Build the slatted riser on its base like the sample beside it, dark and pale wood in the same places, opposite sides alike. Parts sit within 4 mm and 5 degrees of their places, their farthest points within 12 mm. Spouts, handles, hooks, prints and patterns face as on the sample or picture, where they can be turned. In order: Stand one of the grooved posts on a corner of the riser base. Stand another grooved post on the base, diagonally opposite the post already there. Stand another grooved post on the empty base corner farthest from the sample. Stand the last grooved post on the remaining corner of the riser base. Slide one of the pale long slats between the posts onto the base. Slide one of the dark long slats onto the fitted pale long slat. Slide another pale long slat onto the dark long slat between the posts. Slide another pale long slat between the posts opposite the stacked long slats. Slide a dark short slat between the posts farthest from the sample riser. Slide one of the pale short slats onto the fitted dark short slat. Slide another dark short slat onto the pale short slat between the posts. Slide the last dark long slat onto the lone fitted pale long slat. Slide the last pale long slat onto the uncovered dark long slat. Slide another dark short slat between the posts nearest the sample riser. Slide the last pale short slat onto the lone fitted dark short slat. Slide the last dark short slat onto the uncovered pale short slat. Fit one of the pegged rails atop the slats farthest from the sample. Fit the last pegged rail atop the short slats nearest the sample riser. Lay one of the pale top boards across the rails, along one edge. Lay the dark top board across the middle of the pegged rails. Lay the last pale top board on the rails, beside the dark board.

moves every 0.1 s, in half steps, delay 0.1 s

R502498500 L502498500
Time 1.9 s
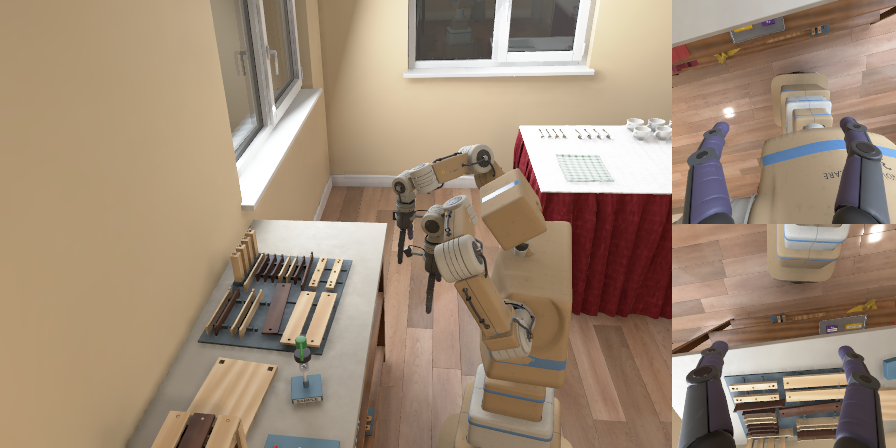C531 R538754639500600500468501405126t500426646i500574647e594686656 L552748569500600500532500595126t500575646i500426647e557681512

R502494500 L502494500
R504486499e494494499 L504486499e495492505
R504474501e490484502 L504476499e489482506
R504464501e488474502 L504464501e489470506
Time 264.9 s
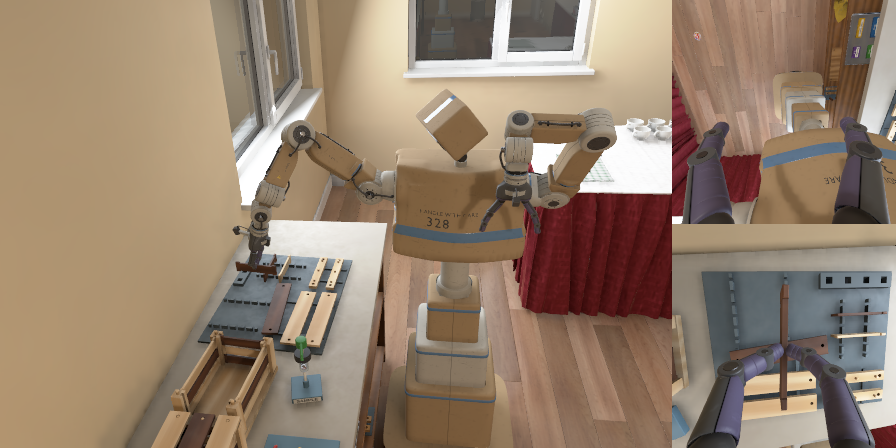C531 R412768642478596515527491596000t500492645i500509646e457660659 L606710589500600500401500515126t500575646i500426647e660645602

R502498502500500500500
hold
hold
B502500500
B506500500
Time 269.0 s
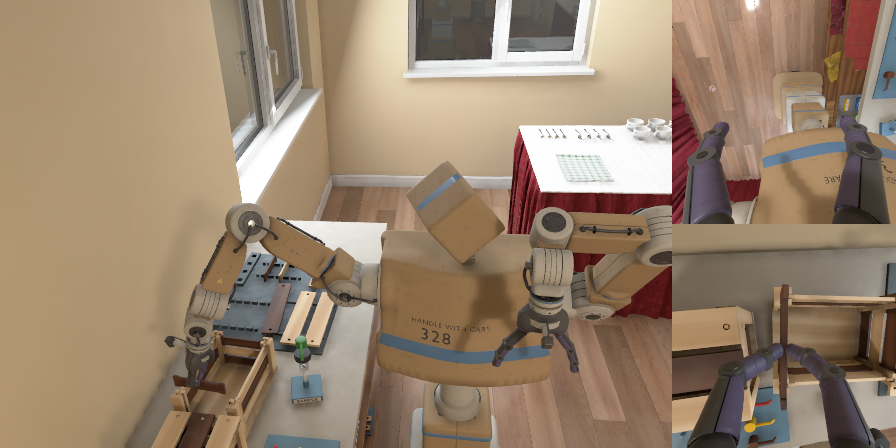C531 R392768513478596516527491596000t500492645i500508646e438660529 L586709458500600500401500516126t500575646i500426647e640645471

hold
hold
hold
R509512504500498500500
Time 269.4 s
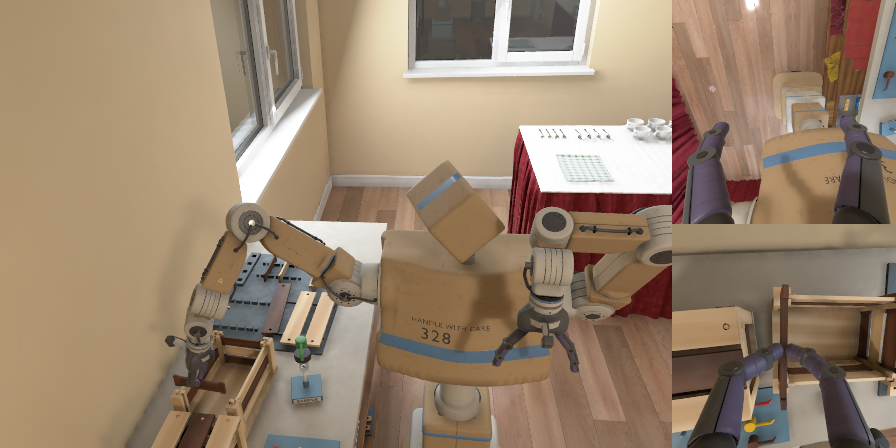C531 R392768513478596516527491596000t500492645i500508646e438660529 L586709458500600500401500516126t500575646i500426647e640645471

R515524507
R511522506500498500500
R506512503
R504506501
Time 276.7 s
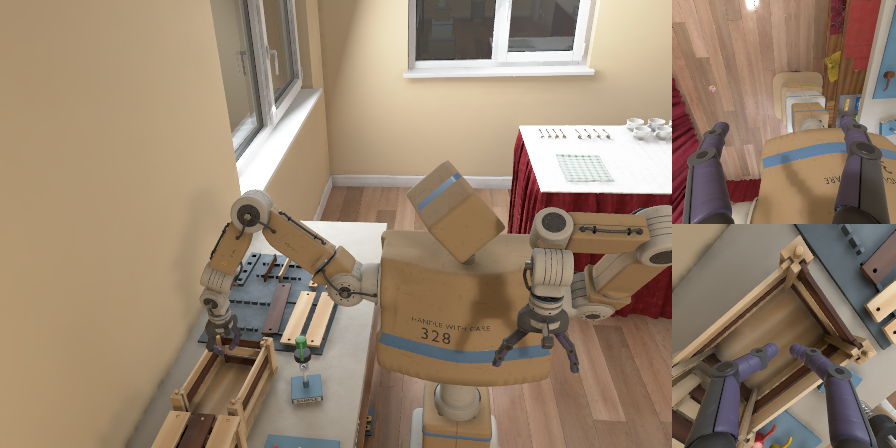C531 R403778560496598519589494546012t500485646i500514647e440662550 L586710458500600501401500516126t500575646i500426647e640645471

R527508631506568499500
R525524629506564499500
R524544614508558499500
R521556595508548499500
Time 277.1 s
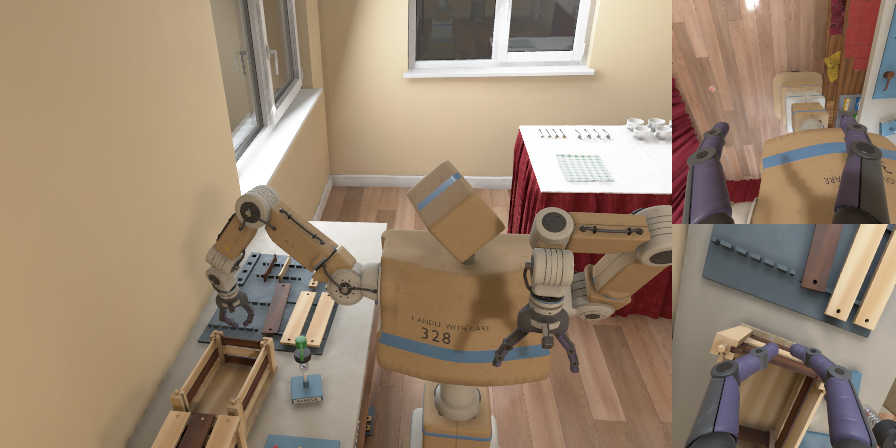C531 R409781587508597522600492499012t500485646i500514647e438670560 L586710458500600501401500516126t500575646i500426647e640645471

R515560562508530499500
R510554532506516501500
R504540513
R501524504
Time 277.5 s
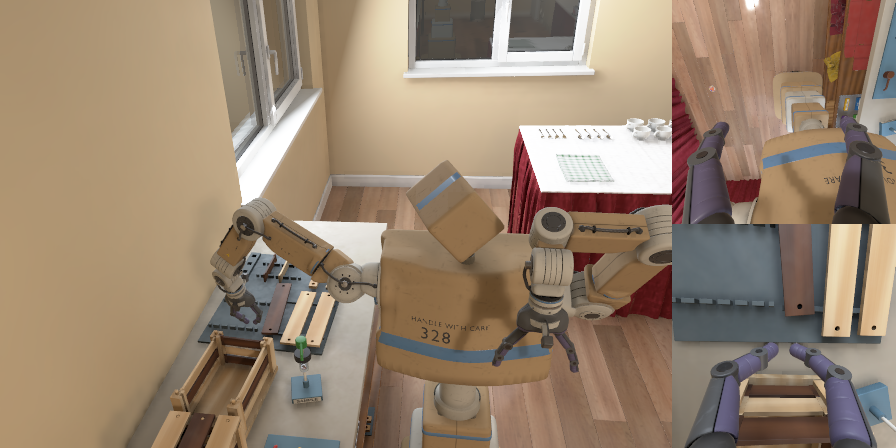C531 R411793598513596523597492479012t500485646i500514647e435679564 L586709458500600500401500516126t500575646i500426647e640645471

R502512500
hold
hold
hold
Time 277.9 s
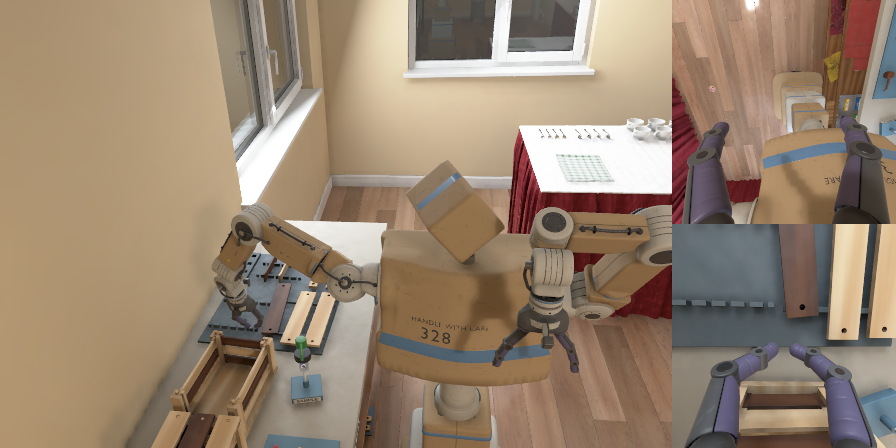C531 R411797599512596524597493478012t500485646i500514647e434682564 L586710458500600500401500516126t500575646i500426647e640645471

B498500500
B491500500
B482500500
B472500501
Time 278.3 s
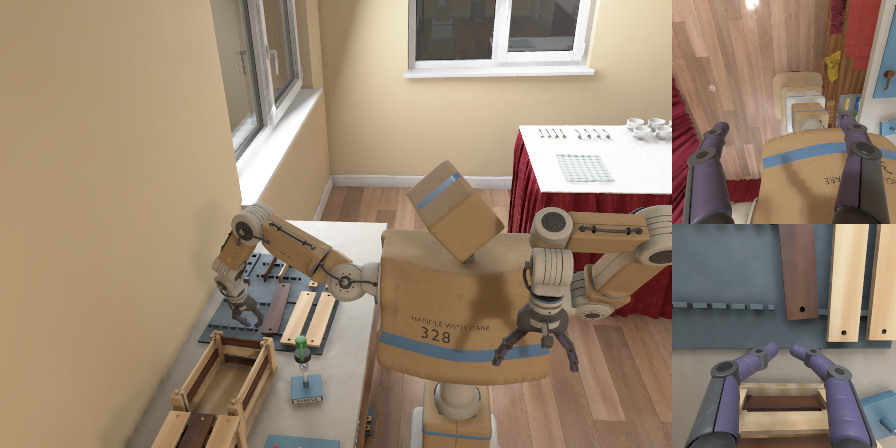C531 R412796602513596524597493478012t500485646i500514647e434682568 L587710461500600501401500516126t500575646i500426647e640645475

R503498507 B462500501
B454500500
B447500500
B441500501
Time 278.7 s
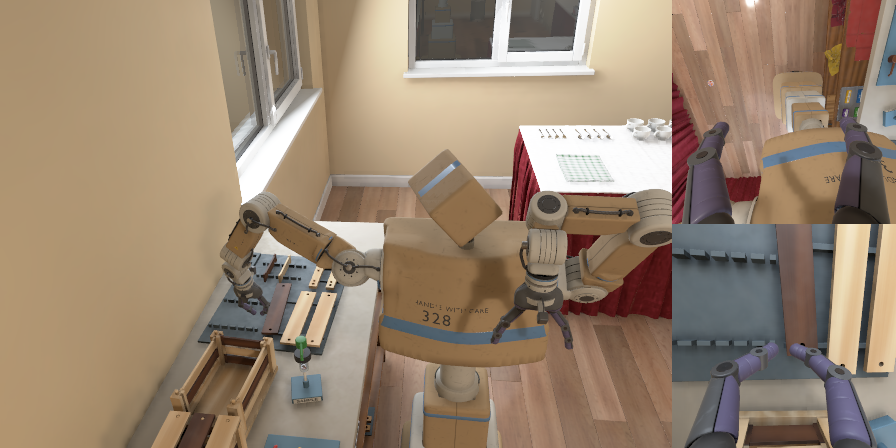C531 R415796620512596524597493478012t500485646i500514647e437682586 L590709480500600500401500516126t500575646i500426647e644645493

B436500501
B432500501
B429500501
B429500501
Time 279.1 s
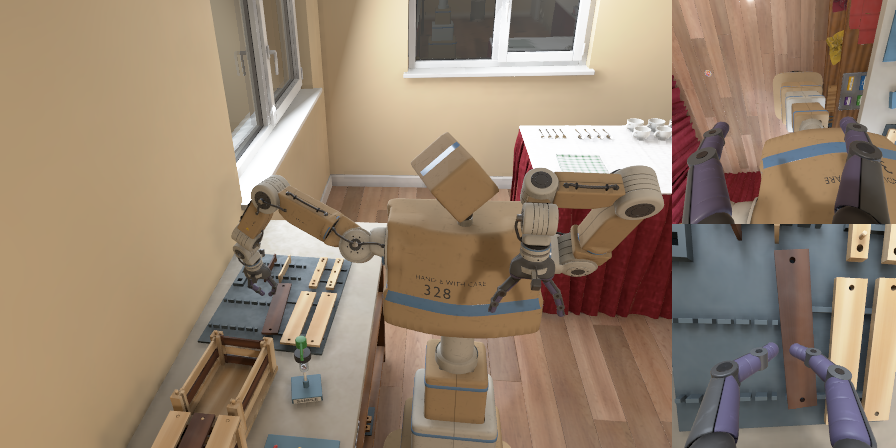C531 R419796648512596524597493479012t500485646i500514647e442682614 L595709508500600500401500515126t500575646i500426647e648645522

B430500500
B434500500
B438500501
B443500501
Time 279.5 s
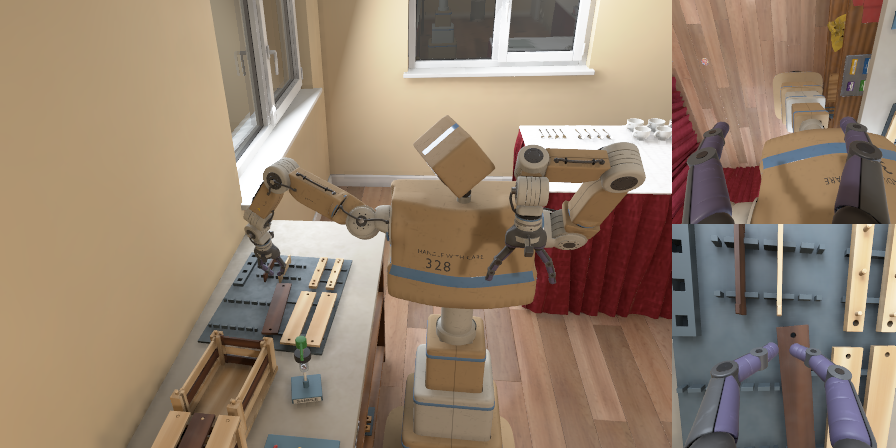C531 R424797676512596524598493479012t500485646i500514647e446682642 L599709537500600500401500515126t500575646i500426647e653645550

B449500501
B457500501
B465500500
B473500500
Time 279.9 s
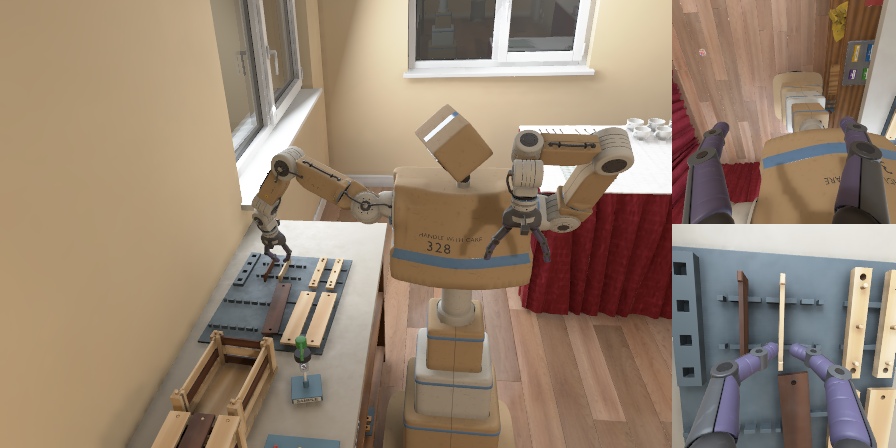C531 R426797695512596524598493479012t500485646i500514647e449682661 L602709556500600500401500515126t500575646i500426647e656645569

B483500500
hold
hold
hold
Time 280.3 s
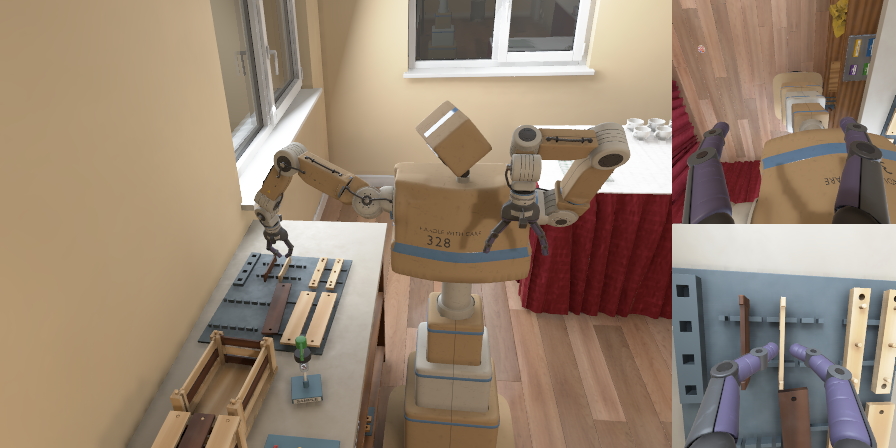C531 R427797699512596524598493479012t500485646i500514647e450682665 L603709560500600500401500515126t500575646i500426647e656645573

hold
hold
hold
R504504501
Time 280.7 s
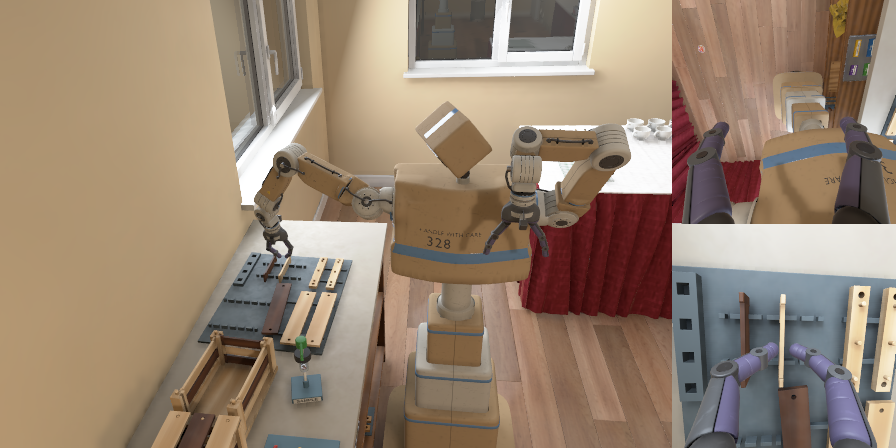C531 R427796699512596524598493479012t500485646i500514647e450682665 L603709560500600500401500515126t500575646i500426647e656645573

R504510499500502500500
R502514498
R502514498
R502508500
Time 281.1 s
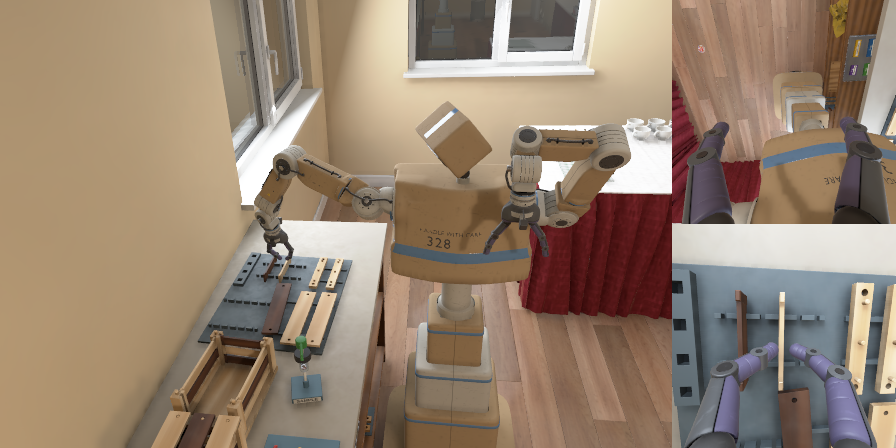C531 R427800699513596524597493478012t500485646i500514647e449685665 L603710560500600500401500515126t500575646i500426647e656645573

R502504500
hold
hold
hold
R504514503498500502500
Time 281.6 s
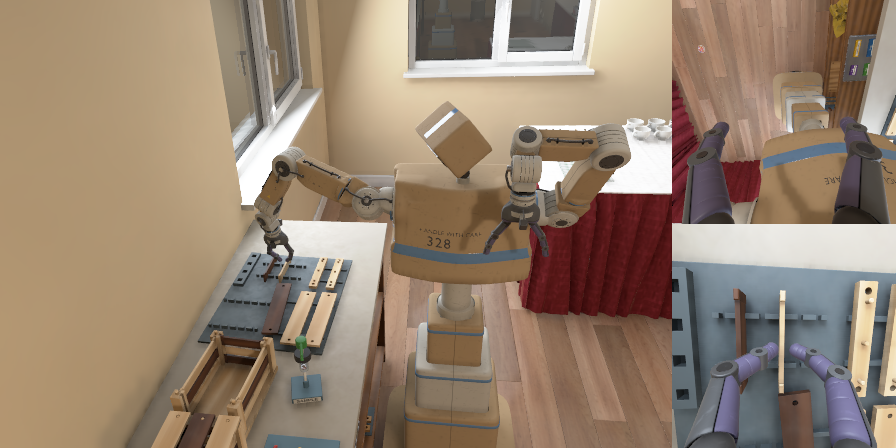C531 R427801699513596524597493478012t500485646i500514647e448686665 L603710560500600500401500515126t500575646i500426647e656645573

R503530505
R502534502
R502530502
R502518500
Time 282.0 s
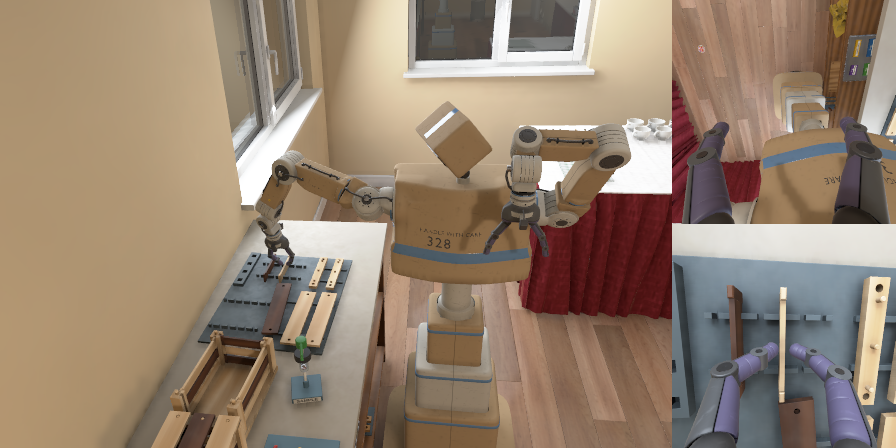C531 R427807699512597523597493478012t500485646i500514647e447692665 L603709560500600500401500515126t500575646i500426647e656645573

R502508500
R502502500
hold
hold
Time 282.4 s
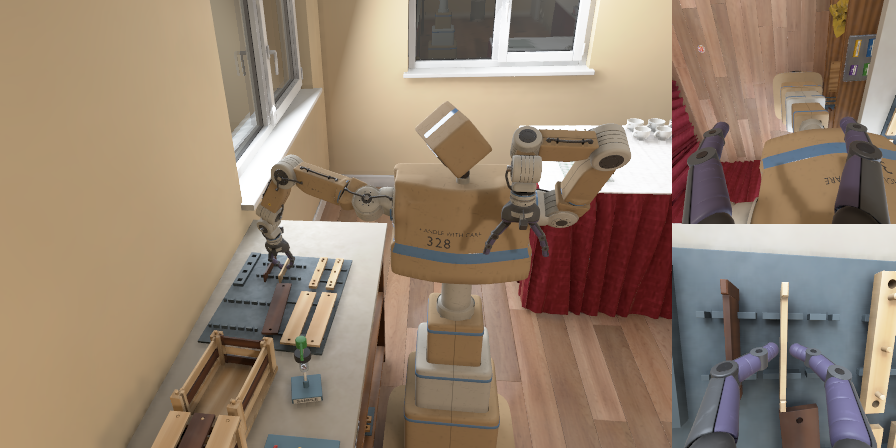C531 R427809699512597523597493478012t500485646i500514647e446693665 L603710560500600500401500515126t500575646i500426647e657645573

Rt500504501i500495500
hold
Rt500505500i500495500
Rt500506500i500494500
Rt500506497i500491496
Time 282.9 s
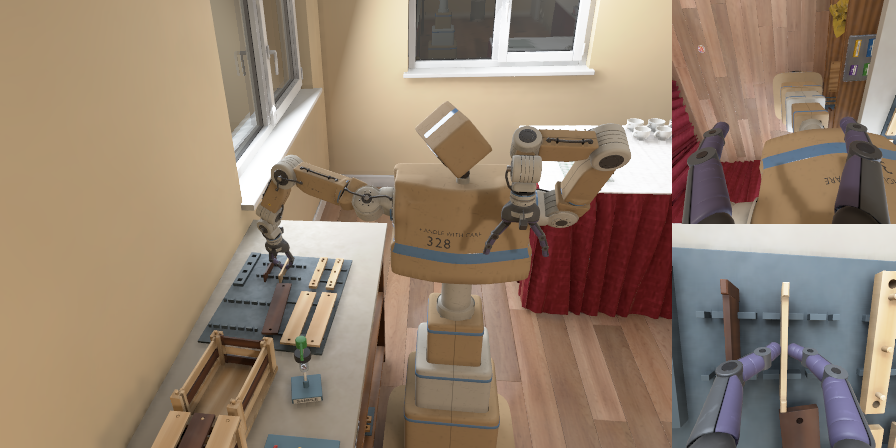C531 R427809699512597523597493478005t500489647i500511647e446693665 L603710560500600500401500515126t500575646i500426647e656645573

Rt500516491i500476486
R504498501t500525484i500463474
Rt500528483i500461472
R502496500
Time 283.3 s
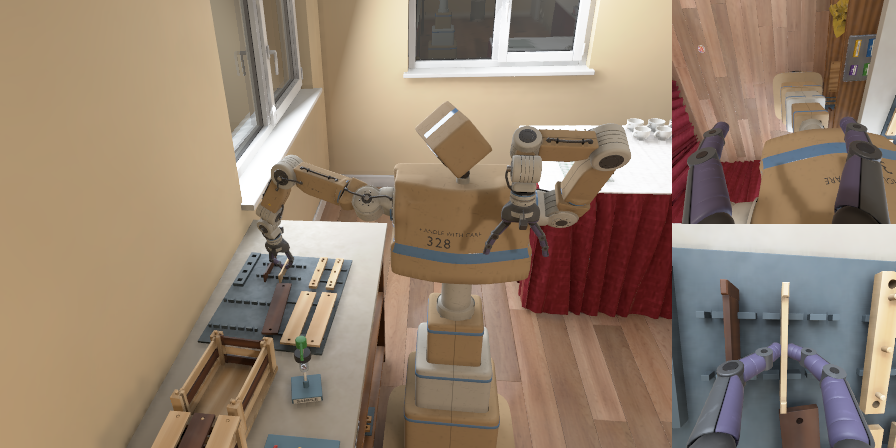C531 R427809699512597523597493478000t500491645i500508646e446693665 L603710560500600500401500515126t500575646i500426647e656645573

R502488500
R504480501502500500500
R504470501
R504466501
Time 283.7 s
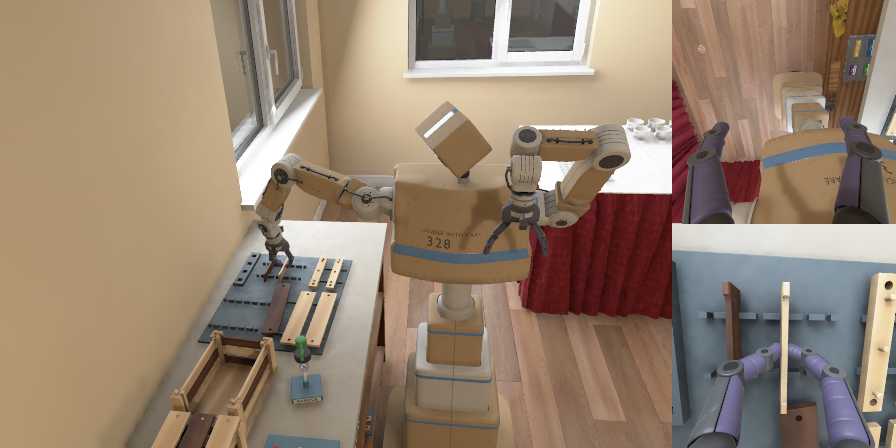C531 R427807699512596524597493478000t500492645i500508646e447690665 L603710560500600500401500515126t500575646i500426647e657645573

R502468500
R500472502
R502482500
R502492500
